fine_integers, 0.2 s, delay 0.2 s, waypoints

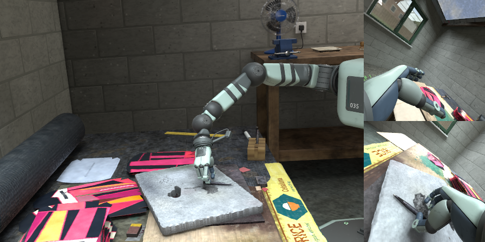R 657 -189 62, -11 21 -97, 80 61 4, 16, tips 14 19 91, 14 59 92, 5 36 62, -8 33 55. L 504 460 306, 71 -70 0, -69 -71 -13, 81, tips 13 10 103, 18 -89 104, 3 -89 105, -11 -90 102. Camera 1380 790 596, -52 -82 -26, -83 55 -6
65717,-18887,6199,-12996,-26378,-2051,1577,1400,1950,9050,1399,5944,9160,507,3630,6231,-850,3337,5522,50381,46008,30573,17563,-8570,18488,8060,1260,1026,10333,1776,-8897,10428,335,-8946,10527,-1057,-9014,10208

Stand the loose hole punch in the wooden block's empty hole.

65288,-19472,5188,-12932,-26397,-2033,1497,1359,1978,9040,1394,5957,9166,504,3635,6294,-852,3336,5532,50408,46078,30517,17562,-8562,18494,8060,1260,1026,10333,1775,-8897,10428,335,-8946,10526,-1057,-9014,10208
